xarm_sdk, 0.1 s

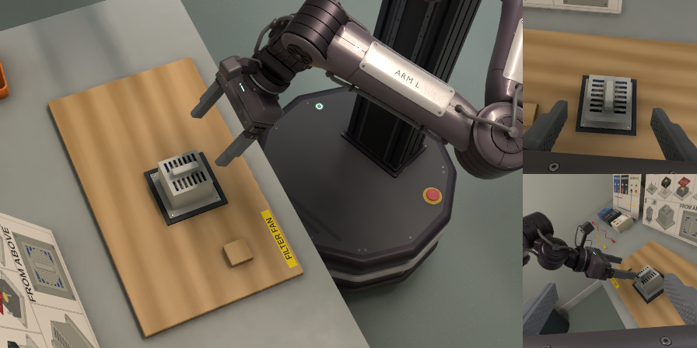R 383 -221 342, 53 79 -31, 67 -62 -41, 110. L 522 3 149, 57 -23 -79, -37 -93 0, 86. Base. Camera 1061 514 1276, -41 -31 -86, -69 72 7
right.set_servo_cartesian([382.8, -221.3, 342.1, -126.7, -59.1, -1.5])
right.set_gripper_position(850)
left.set_servo_cartesian([522.5, 3.3, 149.0, -179.9, -37.9, -21.7])
left.set_gripper_position(664)
base.move(0.0, 0.0, 0.0)

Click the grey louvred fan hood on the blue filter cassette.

finish()
